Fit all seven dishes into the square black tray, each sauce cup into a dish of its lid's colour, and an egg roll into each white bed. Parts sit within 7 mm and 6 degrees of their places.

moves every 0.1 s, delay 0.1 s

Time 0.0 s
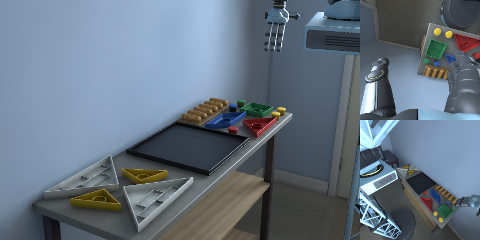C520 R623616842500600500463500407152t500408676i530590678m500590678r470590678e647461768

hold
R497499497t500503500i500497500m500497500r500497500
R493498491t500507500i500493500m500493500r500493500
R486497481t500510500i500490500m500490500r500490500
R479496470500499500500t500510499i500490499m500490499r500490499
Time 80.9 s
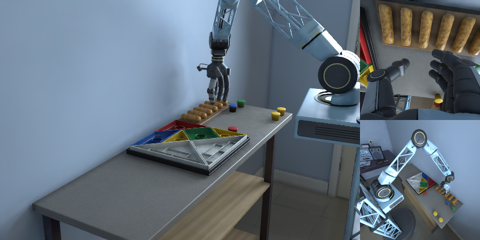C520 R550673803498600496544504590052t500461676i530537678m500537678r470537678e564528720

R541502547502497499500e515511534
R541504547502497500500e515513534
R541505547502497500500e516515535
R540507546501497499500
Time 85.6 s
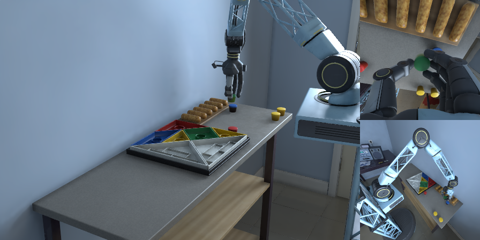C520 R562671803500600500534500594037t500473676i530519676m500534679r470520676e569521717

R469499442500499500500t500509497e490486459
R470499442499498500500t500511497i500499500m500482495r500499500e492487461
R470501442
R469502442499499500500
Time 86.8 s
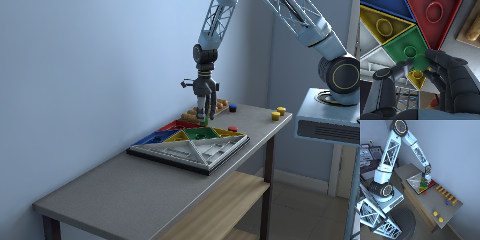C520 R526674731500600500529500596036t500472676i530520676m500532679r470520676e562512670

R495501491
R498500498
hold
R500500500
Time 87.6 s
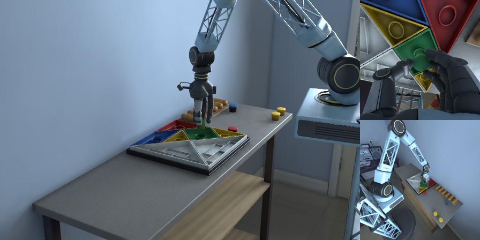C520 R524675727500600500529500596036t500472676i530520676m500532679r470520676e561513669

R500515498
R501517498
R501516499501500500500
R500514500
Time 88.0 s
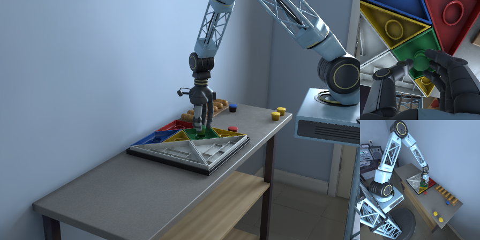C520 R524682726500600500529500596036t500472676i530520676m500532679r470520676e557517671

R500511500
R500507500
R501504500
hold
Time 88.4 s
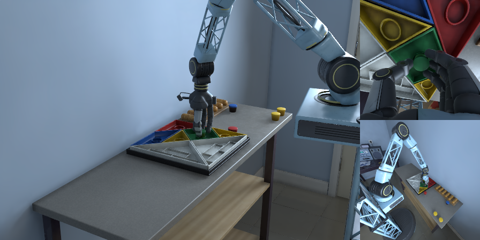C520 R524686726500600501529499596036t500472676i530520676m500532679r470520676e555519672

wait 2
Rt500506498m500488497
Rt500502499m500496499
Rt500499500m500501500
Ri500501500r500501500
Rt500499500i500502500m500501500r500502500
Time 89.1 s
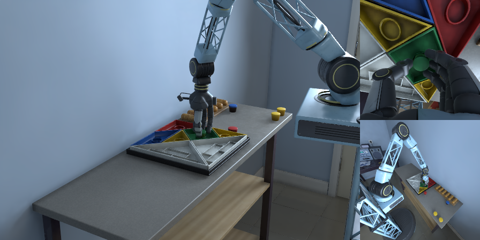C520 R524686726500600501529499596040t500470676i530520676m500534679r470521676e555519673

Rm500501500
Rt500497500i500504500m500503500r500504500
Rt500493500i500510501m500506500r500509501
Ri500510501m500504499r500510501
Rt500496499i500508501m500500499r500508501
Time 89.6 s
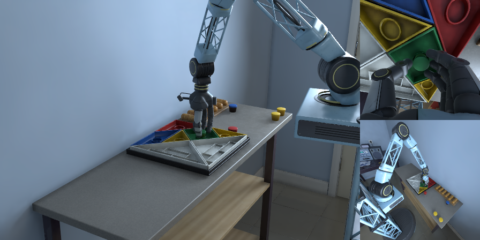C520 R524686726500600501529499596048t500466676i530526677m500538679r470527677e555519673

Ri500505501m500497499r500505501
Rm500496500
hold
R500496500
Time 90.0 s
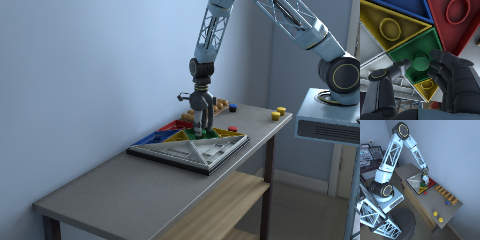C520 R524686726500600501529499596048t500464676i530533678m500535678r470533678e555519673

R500492501
R504486503
R509483507
R519481515500499500500
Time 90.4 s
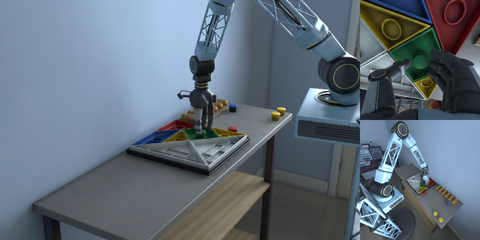C520 R525681727500600501529499596047t500464675i530533678m500534679r470533678e559515672

R529482523
R539486532499498500500
R546490536499498499500
R549493539500498499500
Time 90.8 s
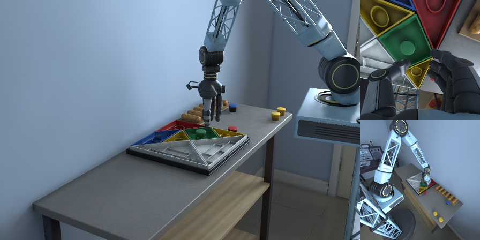C520 R539675738499600500526500596047t500464675i530533678m500534679r470533678e567509682

R550493539500498500500
R550494539500498500500e519494531
R550495539500498499500
R549497539500498499500
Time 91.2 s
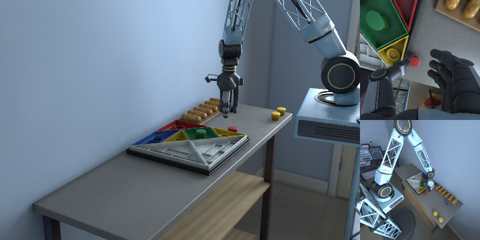C520 R560672755499600500523500597047t500464675i530533678m500534679r470533678e576506696

R549498539500498500500
R550500540500498500500
R550501539500498499500
R550502539500498499500
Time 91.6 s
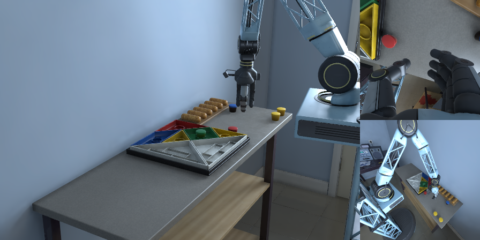C520 R581671773499600500520500598047t500464675i530533678m500534679r470533678e585506711

R550503540500498500500
R550505540501498500500e518510535
R549506539501498500500
R548507538500498500500
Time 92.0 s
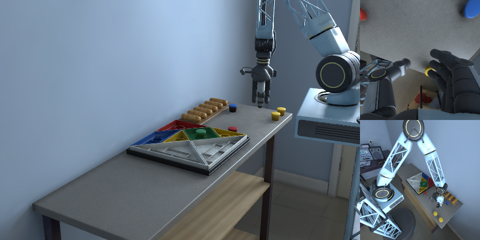C520 R602673790500600500517500599047t500464675i530533678m500534679r470533678e593510727

R549507538500498500500
R544507534
R537506529501499499500
R526505520501499499500
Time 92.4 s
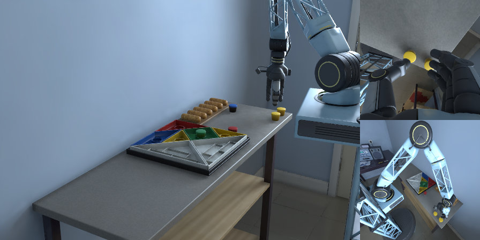C520 R622676806499600499514501599047t500464675i530533678m500534679r470533678e602516741

R516503513
R507501506
R502500501
hold
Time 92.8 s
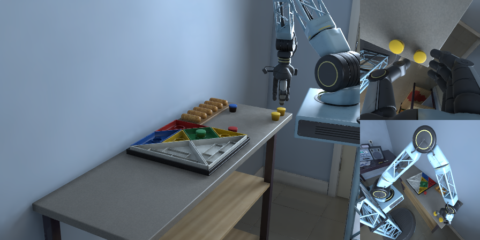C520 R628677811500600500514500599047t500464675i530533678m500534679r470533678e604517744

hold
R500503499t500497500i500504500m500503499r500504500
R500508499
R501515499
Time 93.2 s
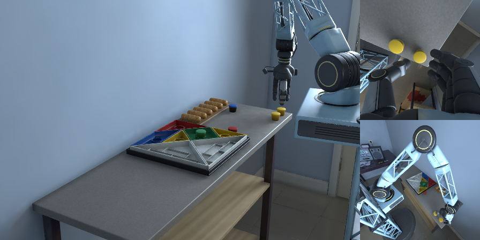C520 R628678811500600500514500599049t500463675i530535678m500535678r470535678e604518745

R501520499m500501500
R501520499
R501518499
R501512500
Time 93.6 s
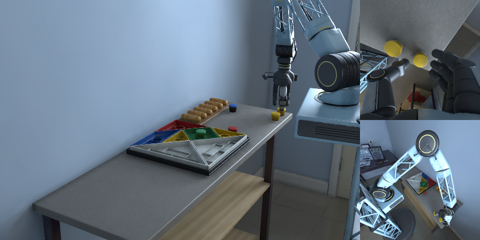C520 R628686810500600500514500599052t500461675i530537678m500537678r470537678e605523750

R500506500
R499502500
hold
hold
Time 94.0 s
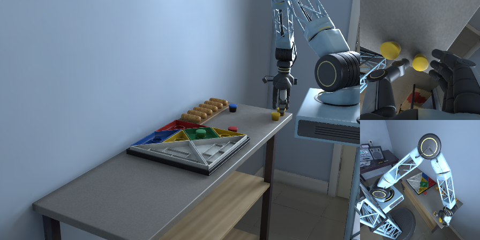C520 R628689810500600500514500599052t500461675i530537678m500537678r470537678e605524751

Rt500501500i500498500m500499500r500499500
Rt500505500i500495500m500495500r500495500
Rt500508500i500491500m500492500r500492500
Rt500511500i500489500m500489500r500489500
Rt500502500i500499500m500499500r500499500
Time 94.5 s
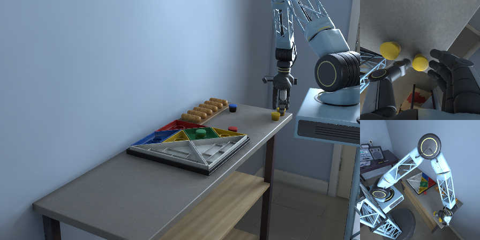C520 R628689810500600500514500599039t500467676i530529678m500530678r470530678e605524751

Rt500510498i500496499m500495499r500496499
Rt500520493i500492497m500490497r500492497
Rt500526490i500487496m500485496r500487496
Rt500522491i500490497m500483495r500490497
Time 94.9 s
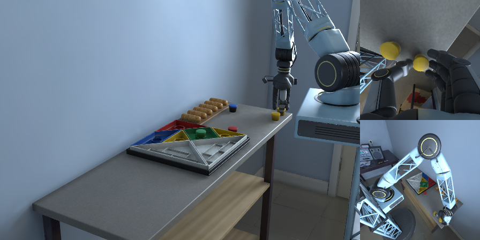C520 R628689810500600500514500599036t500475674i530521676m500534679r470522675e605524751

R500497500t500520492i500491498m500476493r500492498
R500493500t500517494m500472492r500495499
R500485499m500471492e497492491
R500479499m500470492e496488487
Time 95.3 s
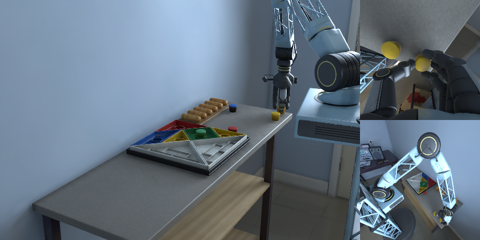C520 R628686810500600500514500599035t500478673i530513674m500536679r470515674e604522749

R497474497t500515495m500472492r500499500e496485482
R492474494500499500500t500514496i500501501m500475494r500500501e495484479
R482477488t500512496i500502501m500478495r500501501e490484476
R472483481500499500500t500511497i500503501m500479495
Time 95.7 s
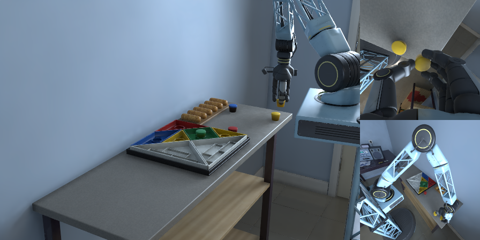C520 R624675807500600500513500599035t500477674i530513674m500536679r470515675e602515740

R461489473t500509497i500503501m500480495r500502501
R454493467500499500500t500507498i500504501m500481495r500503501
R452496463499498500500t500506498i500504501m500482496r500504501
R452497461499498500500t500504499i500503501m500483496r500504501
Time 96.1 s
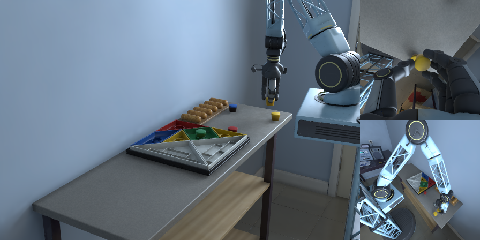C520 R606672794500600500511500599036t500476675i530517675m500535679r470517675e595509727

R453498461500498500500i500502501m500481495
R453498460500498500500t500506498m500480495r500501501
R455498458499498500500t500509497
R457499456499498500500t500511497i500499500r500499500e482494466
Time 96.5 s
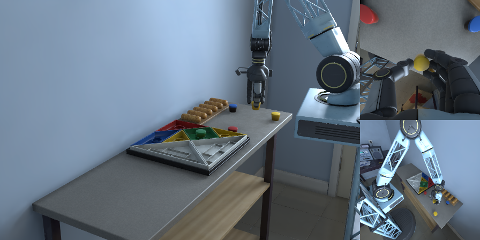C520 R586671776500600500508500600036t500473675i530519676m500532679r470520676e588505712

R459500455
R460502453500498500500
R462503452
R463503451499498500500t500510497m500484496
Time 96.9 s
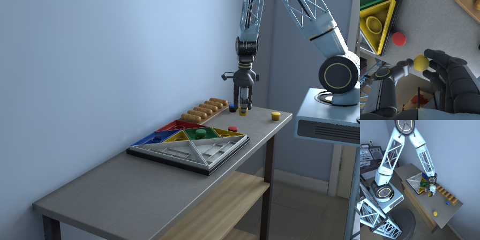C520 R569672756500600501506499600036t500473676i530518676m500532679r470519676e581503698

R465503450499498500500
R466504451499498501500t500509497i500501500
R471504455t500508498
R477503462500499500500r500501500
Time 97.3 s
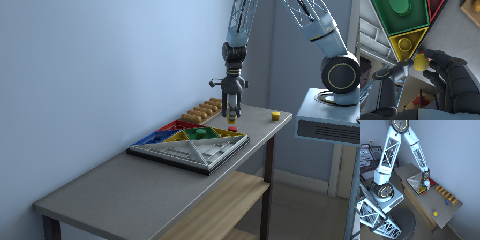C520 R555673735500600500504500600036t500473676i530518676m500532679r470519676e577502685

R483502473500499500500
R490502483
R496501493
hold
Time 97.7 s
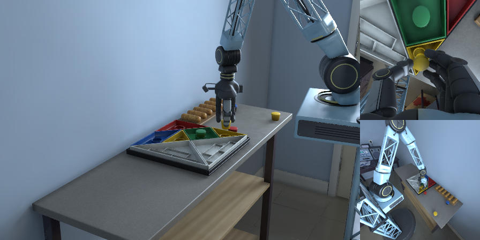C520 R551674726500600500503500600036t500472676i530519676m500532679r470520676e576502679

hold
hold
R500503500
R500508500
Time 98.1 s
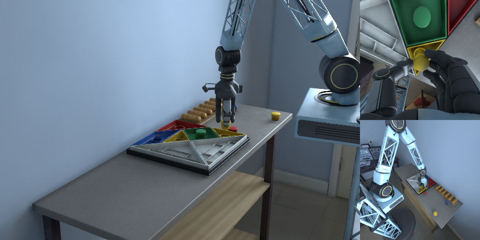C520 R550674726500600500503500600036t500472676i530519676m500532679r470520676e575503680

R499514499
R499517499501500500500
R500517500
R500514499e491508508
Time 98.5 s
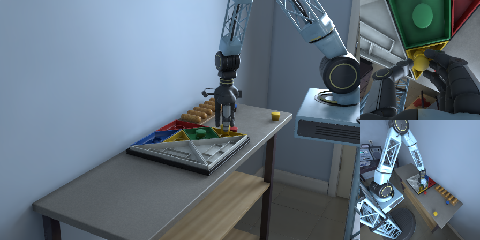C520 R550681726500600501503499600036t500472676i530519676m500532679r470520676e571506683

R501509500e495506506
R500506500e498503505
Re499501503
hold
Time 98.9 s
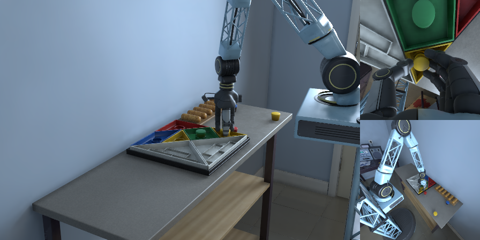C520 R550684726500600501503499600036t500472676i530519676m500532679r470520676e569508685

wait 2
Rt500505499m500492498
Rt500501500m500499500
Rt500499500i500501500m500501500r500501500
Rt500499500
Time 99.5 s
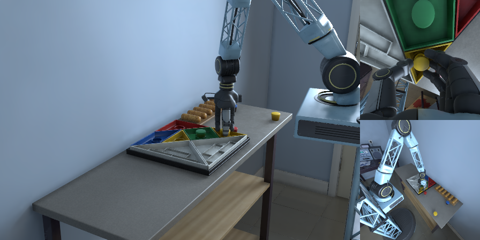C520 R550684726500600501503499600038t500472676i530519676m500534679r470520676e569508685

Rt500498500i500502500m500500499r500502500
Rt500498500i500502500m500500499r500502500
Rt500494499i500506500m500504499r500506500
Rt500492500i500511501m500506500r500510501
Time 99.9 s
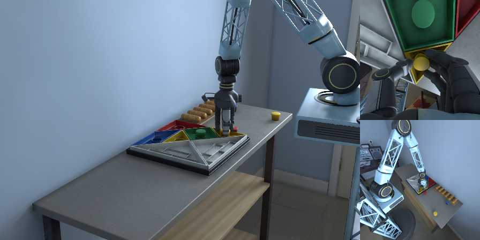C520 R550684726500600501503499600042t500470676i530521676m500535678r470523676e569508685

Rt500492500i500511502m500503500r500510502
Rt500497500m500500499r500507501
R501498500i500504501m500498500r500504501
R501495500i500502500m500498500
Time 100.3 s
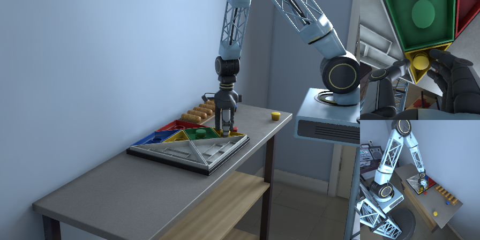C520 R550684726500600501503499600050t500464676i530532678m500537678r470532678e569508685

R503490503m500498500
R508485508500499500500i500501500m500497500
R517482516500498500500
R526482525500498500500
